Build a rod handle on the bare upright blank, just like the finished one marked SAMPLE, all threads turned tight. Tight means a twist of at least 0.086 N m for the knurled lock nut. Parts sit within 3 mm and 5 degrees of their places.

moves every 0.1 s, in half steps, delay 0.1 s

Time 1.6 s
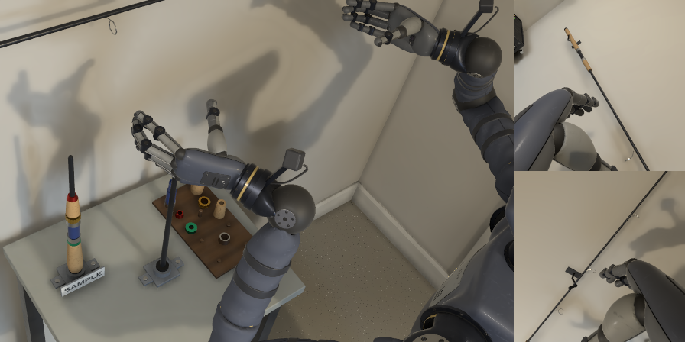C549 R581676495406497467466509594096t515488623i521606624m504606625r487607622l472604602e668737527 L503680428454487588588506547096t515512623i521394624m504394625r487393622l472396602e537763370

hold
B500500506
B500500520
R499500498 L498500496 B500500538
R496500496 B500500553
B500500560
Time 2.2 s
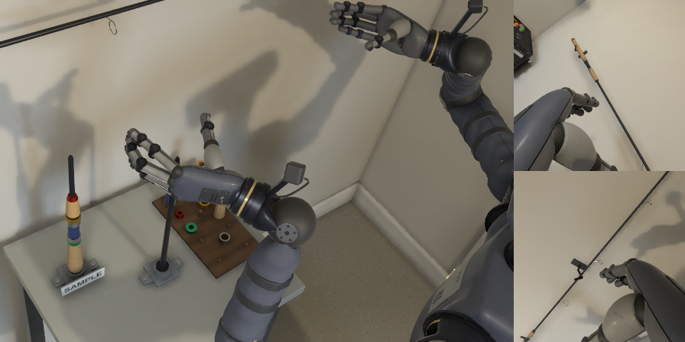C549 R574676489409496459459509591096t515488623i521606624m504606625r487607622l472604602e660737528 L501680416447487584584506554096t515512623i521394624m504394625r487393622l472396602e539763363

L500500496 B500500560
R502498499 B500500551
B500500536
R503500503 L501500504 B500500517
L501500506
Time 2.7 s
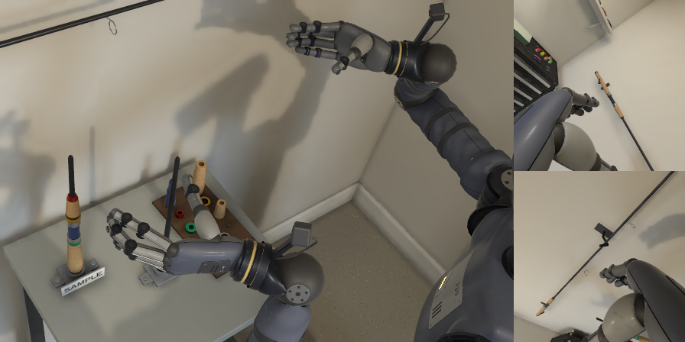C549 R557675471418497443443509582096t515488623i521606624m504606625r487607622l472604602e633737525 L499680385433487573573505568096t515512623i521394624m504394625r487393622l472396602e546763339

R503500505 L502500508
L501498504
hold
hold
hold
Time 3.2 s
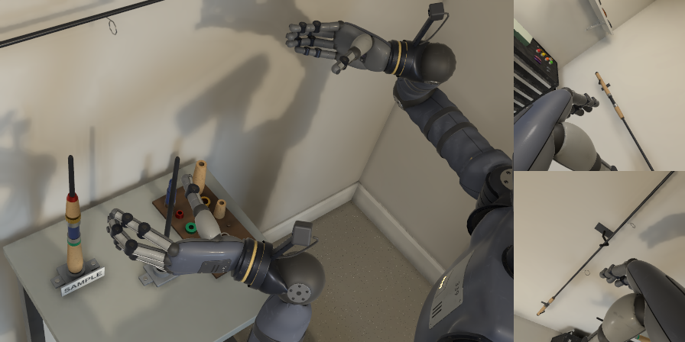C549 R557675472418497444443509582096t515488623i521606624m504606625r487607622l472604602e632737525 L499680386433487573573505568096t515512623i521394624m504394625r487393622l472396602e547763339

hold
hold
Ri499500500m500496500
Ri497500500m500476497r500484501l500495502
Ri496500500m501450480r500456492l502471507
Ri495500500m502447456r502439465l506443491
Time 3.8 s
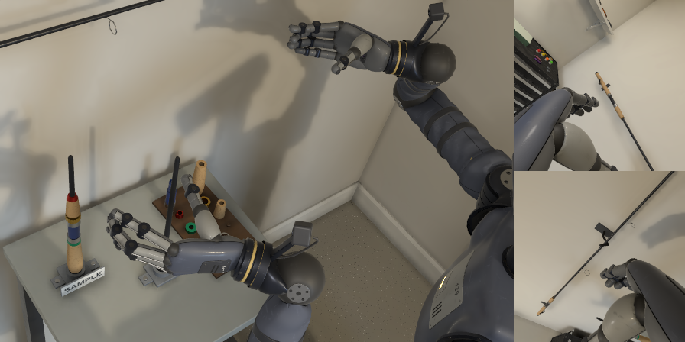C549 R557676472418497444444509582094t515488623i519606624m504588624r487595623l472600604e632737525 L499680386433487573573505568096t515512623i521394624m504394625r487393622l472396602e547763339

Rm502468458r503455448l507443463
Rm501489476l504470455
Rl500494469
Rm500499495l500500491
Rr500501496l501500496
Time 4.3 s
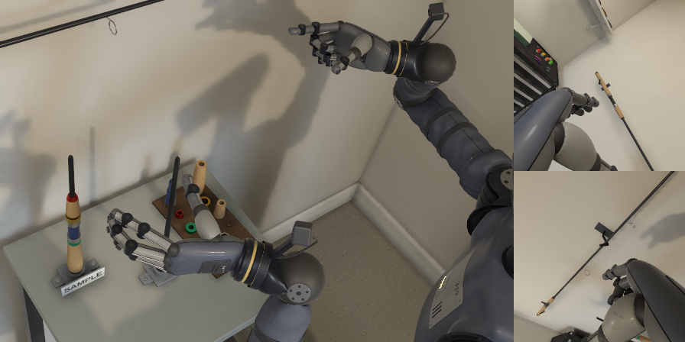C549 R557676472418497444444509582072t515488623i515605624m506544578r490540570l478539562e632737525 L499680386433487573573505568096t515512623i521394624m504394625r487393622l472396602e547763339

Lm500502500
Rr500500498 Li498500500m500519499r500511501l500502501
Rr500500499 Li496500500m500544485r500542494l502524507
Li495500500m502554462r502563467l506554496
Lm502539457r503549448l507560468
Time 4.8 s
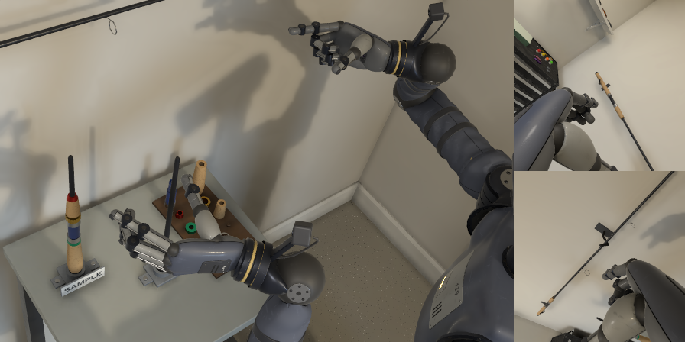C549 R557676472418497444443509582072t515488623i515605624m506544575r490540566l479539560e632737525 L499680386433487573573505568085t515512623i518395624m504430616r487425619l473413608e547763339

Li498500500m502516471l505536455
Ll501509466
Lm500501494l500499485
Lm500500495r500499495
Ll500500497
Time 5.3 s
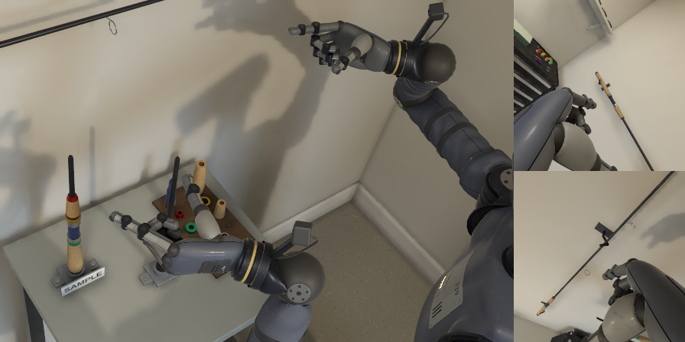C549 R557676472418497444443509582072t515488623i515605624m506544575r490540566l479539560e632737525 L499680386433487573573505568072t515512623i515394624m506457576r490461569l479461561e547763339

R499500496498498500500
R497502488494492499500e502502502
R497506476487486497500e500502500
R496508466481480496500e500504500
R497510458474474496500e504504501
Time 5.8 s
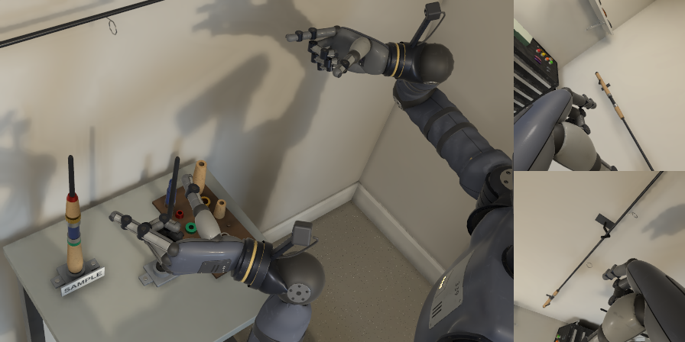C549 R557676466423492436436517575072t515488623i515605624m506544575r490540566l479539560e632737525 L499680386433487573573506568072t515512623i515394624m506457574r490460566l478461559e547763339

R497512451467468491500e504504501
R500510445460462488500e504504501
R503510440452458486500e502506498
R509506439442456480500e502510500
R515502439435452476500e504508499
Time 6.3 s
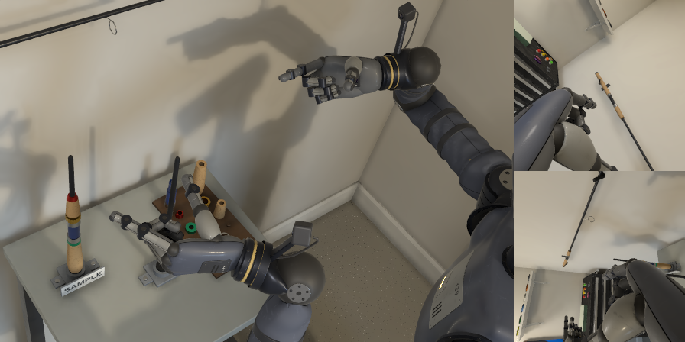C549 R558678451447469421420550535072t515488623i515605624m506544575r490540566l479539560e633739525 L499680386433487573573505568072t515512623i515394624m506457574r490460566l478461559e547763339

R518496445427450469500e504508499
R518490455420450463500e504514501
R517482465412448456500e507512503
R512476481405448450500e506510501
R504472499399448443500e506514501
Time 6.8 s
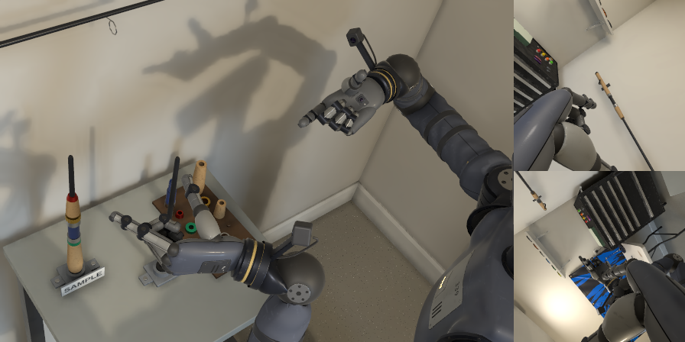C549 R562674440461432438442570459072t515488623i515605624m506544575r490540566l479539560e634741525 L499680386433487573573505568072t515512623i515394624m506457574r490460566l478461559e547763339

R492472518394450438500e504516499
R478478538391452435500e506516501
R463488554388454433500
R446500570384458430500
R434520579382460431500
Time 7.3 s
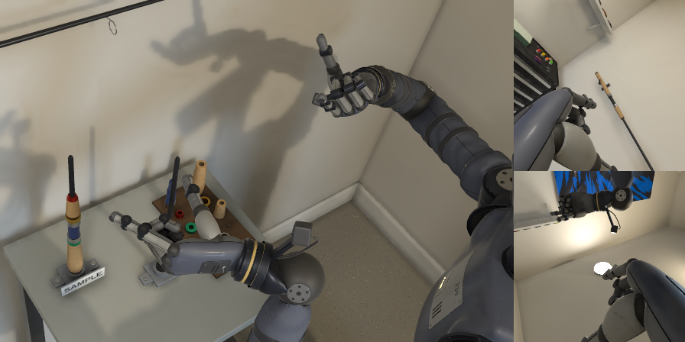C549 R555668452430428494504504400072t515488623i515605624m506544575r490540566l479539560e636744525 L499680386433487573573506568072t515512623i515394624m506457574r490460566l478461559e547763339

R427542586380466433500
R422568592380474433500e506516499
R422592592381482435500e508510500
R430612588383490438500e506510499
R441630581388498441500e506510499
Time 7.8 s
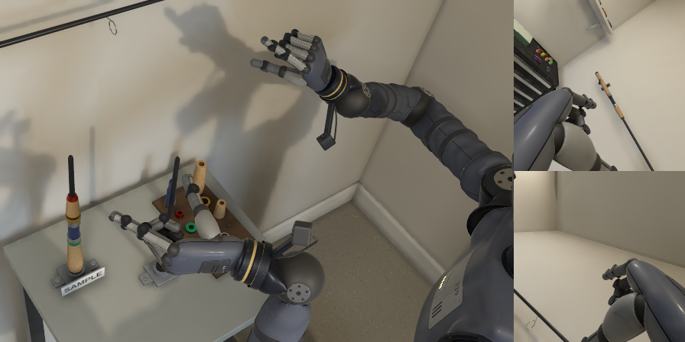C549 R534688477402496518495409458072t515488623i515605624m506544575r490540566l479539560e637749525 L499680386433487573573505568072t515512623i515394624m506457574r490460566l478461559e547763339

R453644572393508442500e506508501
R469650562399516445500e504508499
R485652553408522449500e504508499
R501650541419526451500e504508499
R516642533430530454500e504504501
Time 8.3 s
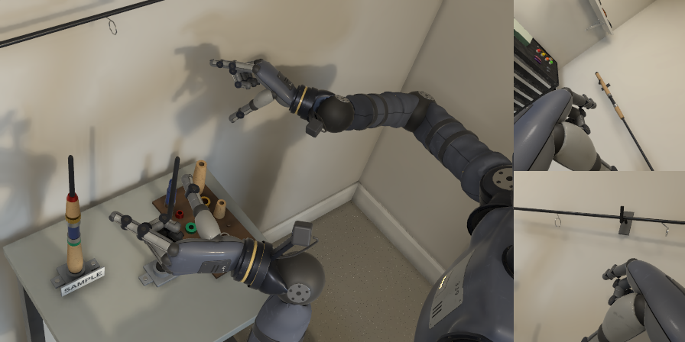C549 R526730494417555502452427549072t515488623i515605624m506544575r490540566l479539560e639752525 L499680386433487573573505568072t515512623i515394624m506457574r490460566l478461559e547763339

R526630525439532456500e502506500
R533614517448532461500e502506500
R537598510457528465500e502504500
R537582508466526469500e502504500
R534568505473524473500e500502500
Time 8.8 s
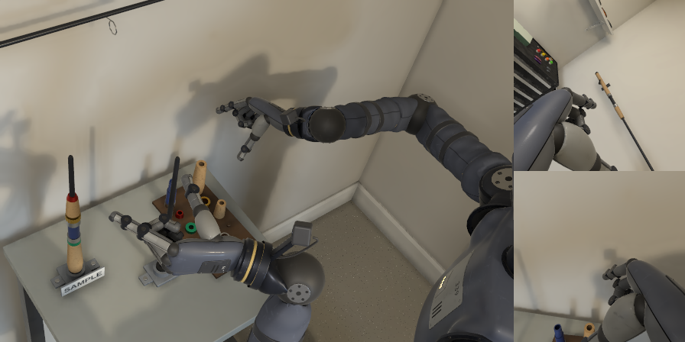C549 R535763499440579487456481588072t515488623i515605624m506544575r490540566l479539560e640753525 L499680386433487573573505568072t515512623i515394624m506457574r490460566l478461559e547763339

R529552502481518480500e500500500
R523536501486514485500
R515520501491508490500
R506508501
hold
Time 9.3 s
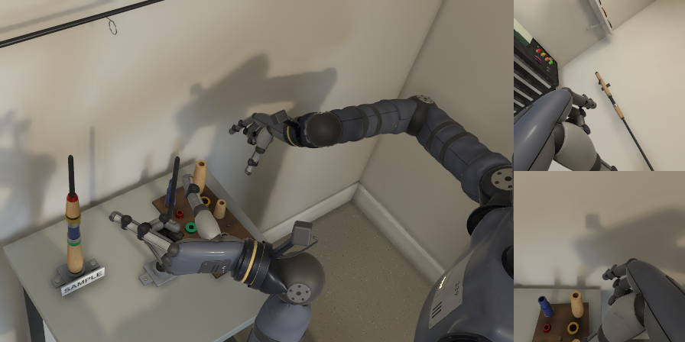C549 R541774499450585482467500594072t515488623i515605624m506544575r490540566l479539560e641754525 L499680386433487573573505568072t515512623i515394624m506457574r490460566l478461559e547763339

hold
hold
R485508506t500508502i500486502 L508522508498508498500t500492502i500508502
R470520511t500512502i500482502 L519546518493516495500t500488502i500511502
R455530517t500511501i500485501 L524566525488520494500t500489501i500513501
R447538520t500510500i500489500 L529578530488524494500t500490500i500511500e534550468
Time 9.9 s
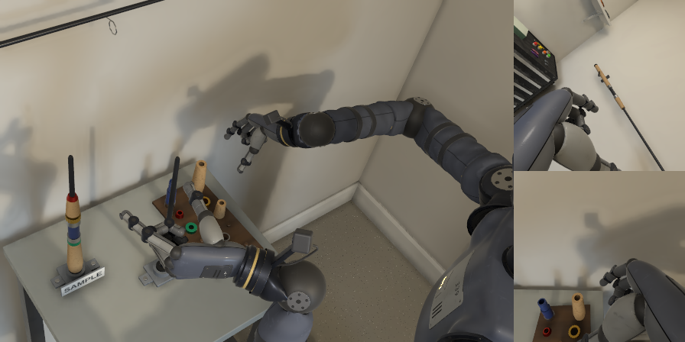C549 R537777501450585482466500594054t515497625i515590626m506544575r490540566l479539560e639755524 L502687389438491578578506562057t515503625i515404626m506457574r490460566l478461559e548767338

R449546520t500509500i500489500 L532584534488528492500t500491499i500510499e539552462
R458552516t500510500i500491500 L535584535486528493500t500490500i500511500e541550464
R476550510t500510500 L535586535486528493500t500489500i500510500e543546464
R489542505t500509500 L535586535486528493500t500490500i500505500
R497522503t500501499i500495499 L535584535486530493500t500498500i500503500
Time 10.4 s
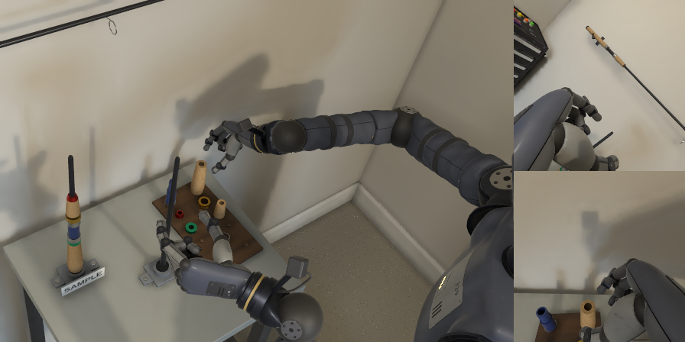C549 R526790505450585482466500594033t515512625i515577626m506543574r490540566l479539560e634760520 L511711399460505591591507540033t515487625i515422626m506457574r490460566l478461559e559781329

R500506500t501513498i502482496m500500498r500500498l500501498 L533584536486530491500t500498500
Rt500500499i500499500m500500499r499500500l500501500 L533586536486528491500i500503500
Rt499501500i499506501m500500501r500500501 L533586536486528493500t501489498i501512498m500500498r500500498l501499499e541522462
Rt499497501m500500501r500500501l500500501 L533584536488528492500t500497499i500504499m501500500r499500500l501500500e537516463
L530578532488526492500t499501500i499496500m500500501r500500501e530510469
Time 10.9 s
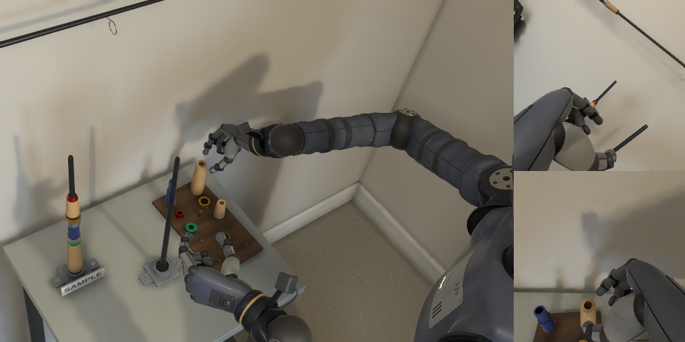C549 R526792505450585482466500594026t515517624i515574625m506543574r490540566l479540560e634761519 L522734409486519597599504514021t516479624i516430624m506457573r490460565l479461559e570789319

Ri500501500 L525564527490520494500t499504501i499493501r500500501l500500501e521506477
L517548521493516495500e515502484
L509528512
L503508503
hold
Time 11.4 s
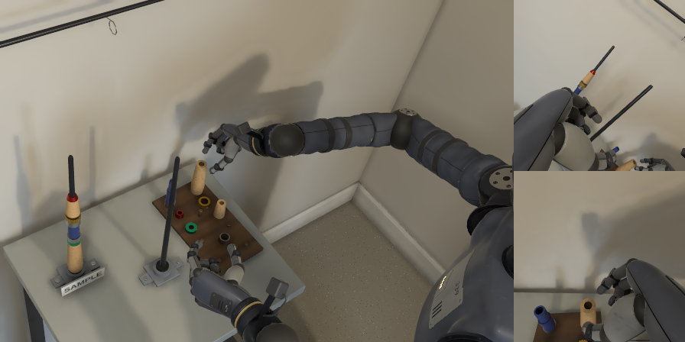C549 R526792505450585482466500594028t515517625i515576625m506543574r490540566l479539560e634761519 L527748415501525597600500499027t515482625i515424625m506457574r490460566l479461560e576791314

hold
R492508500
R484518500
R484524500
R488524501
R492522500
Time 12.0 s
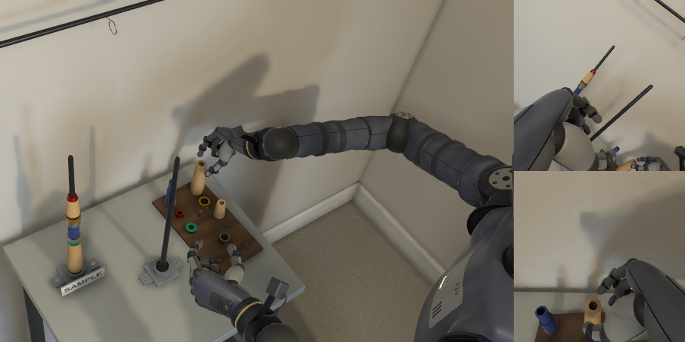C549 R523796505450585482466500594028t515517625i515576625m506543574r490540566l479539560e632763518 L527748415501525597600500499027t515482625i515424625m506457574r490460566l479461560e576791314

R496518499e496500499
R500510500e498498500
hold
hold
hold
Rt500506500i500495500
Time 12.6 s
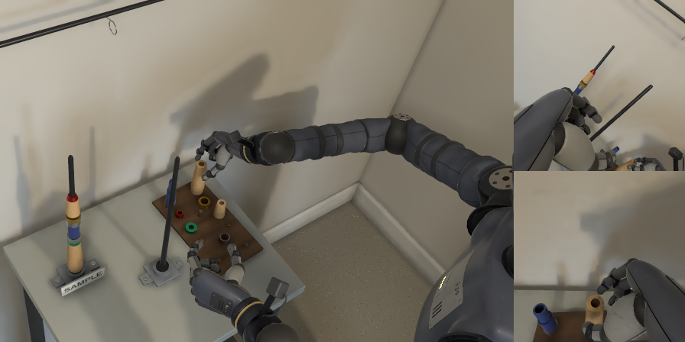C549 R522799505450585482467500594028t515517625i515576625m506543574r490540566l479539560e631764517 L527748415501525597600500499027t515482625i515424625m506457574r490460566l479461560e576791314

hold
R500500500t500506500i500495500
Rt500505500i500495500
Rt500505500i500495500
Rt500505500i500495500
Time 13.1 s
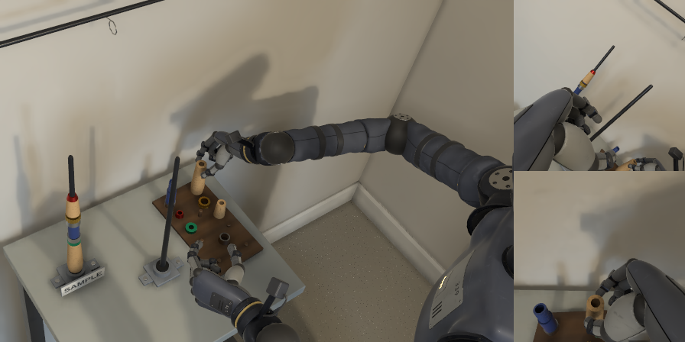C549 R522799505450585482466500594016t515525625i515569625m506543574r490540566l479539560e631764517 L527748415501525597600500499027t515482625i515424625m506457574r490460566l479461560e576791314

Rt500505500i500495500
Rt500505500i500495500
Rt500504499i500496499
Rt501510497i501490497m500500498r500500498l500500498
Rt501516495i502484495m500500497r500500497l501500497
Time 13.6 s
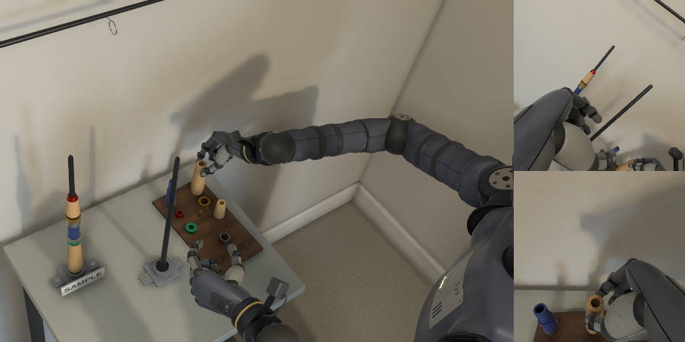C549 R522799505450585482466500594010t515529625i515565626m506543574r490540566l478539559e631764517 L527748415501525597600500499027t515482625i515424625m506457574r490460566l479461560e576791314

Rt502518494i503483494m500500497r500500497
R500490500t501518494i503482494m500500497r500500497l501501497
R500474500m500500497r500500497
R500454498m500500497r500500497l500500498
R499440494m500500497r500500497l500500498
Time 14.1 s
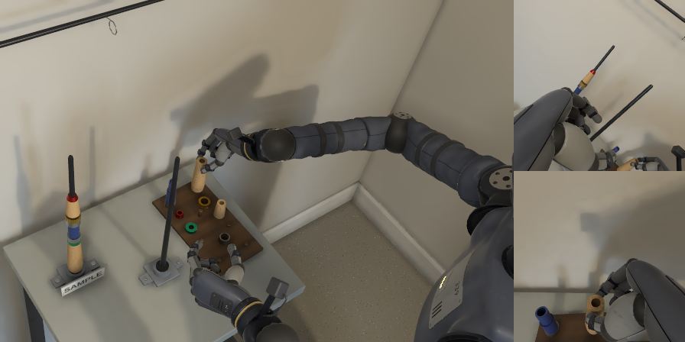C549 R522795505450585482467500594009t515530624i515564625m506544569r490540561l479540555e631763517 L527748415501525597600500499027t515482625i515424625m506457574r490460566l479461560e576791314

R496428484500494498500
R492418467500488498500m500500497r500501497l500501498e480464504
R490410455500486500500e474456502
R489404451500484500500m500500497l500501498
R488402449500482500500m500501498r500501499
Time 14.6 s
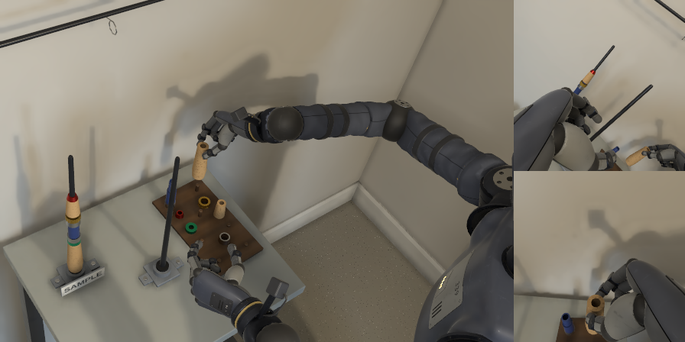C549 R520771496452585477457500590009t515530624i515564625m506544564r490541557l478541552e625752518 L527748415501525597600500499027t515482625i515424625m506457574r490460566l479461560e576791314

R488402449500482500500
R488402449500482500500
R488400449500482500500r499501499
R488400449500482500500e463444482
R488402449500484500500
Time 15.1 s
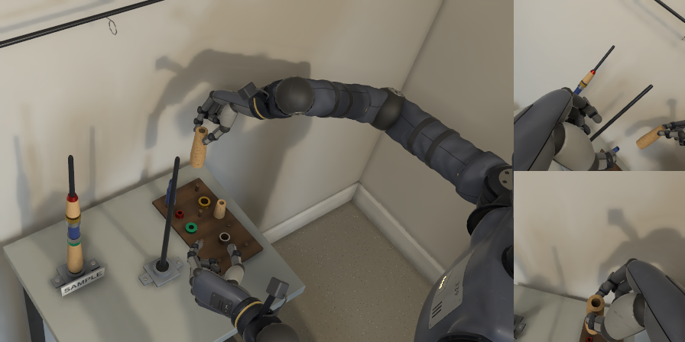C549 R517744482457585470443500582010t515530624i515564625m506545563r490542556l478542551e615740514 L527748415501525597600500499027t515482625i515424625m506457574r490460566l479461560e576791314

R488402447500484500500
R488404445500484500500
R487404443500484500500
R487406441500484500500
R488410439500484500500e469436456
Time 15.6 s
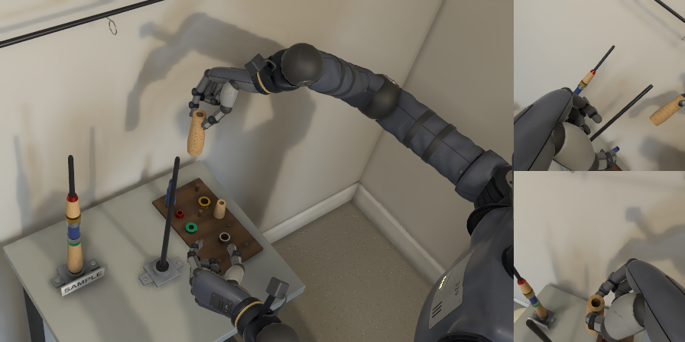C549 R514720468461585464432500573010t515530624i515564625m506545563r490542556l478542551e606728506 L527748415501525597600500499027t515482625i515424625m506457574r490460566l479461560e576792314

R486416438500482502500e470438451
R487428443500484502500e480448457
R489446453498486500500e486460464
R493466471498490500500e490476476
R497486488e493492487
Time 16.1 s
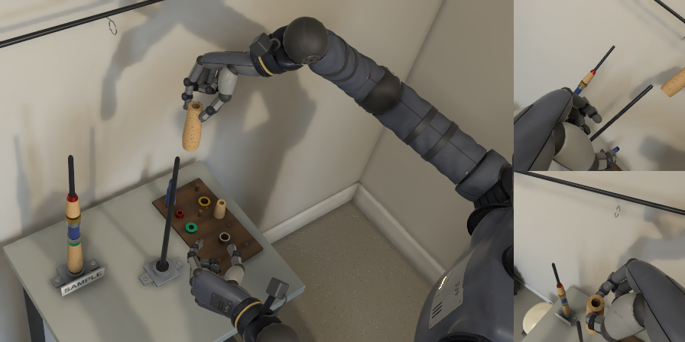C549 R511701453467585459422500563010t515530624i515564625m506545563r490542556l478542551e599713494 L527748415501525597600500499027t515482625i515424625m506457574r490460566l479461560e576791314

hold
R500500502
hold
hold
R491500490
R483500479502500502500
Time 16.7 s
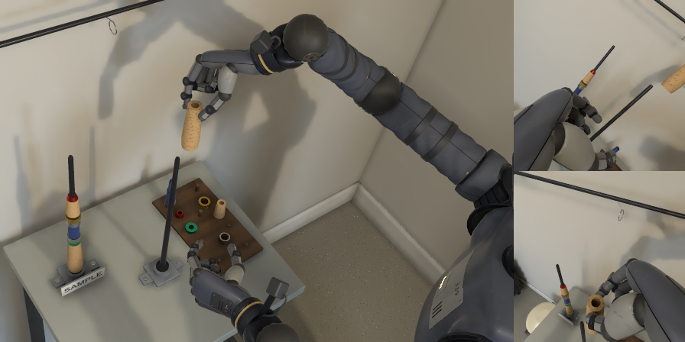C549 R511700453467585458421500562010t515530624i515564625m506545563r490542556l478542551e598712493 L527748415501525597600500499027t515482625i515424625m506457574r490460566l479461560e576791314

R482500473
R484502477
R491506488500502502500
R495510497
R498512500
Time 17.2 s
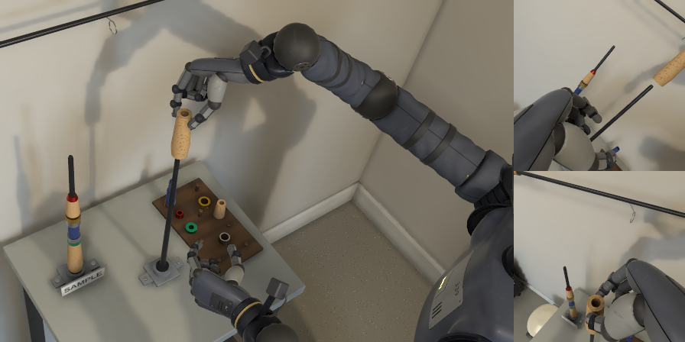C549 R507701447466585459422499562010t515530624i515564625m506545563r490542556l478542551e595711488 L527748415501525597600500499027t515482625i515424625m506457574r490460566l479461560e576791314

R500514500
R502520500
R502524500
R500536500
R500550500
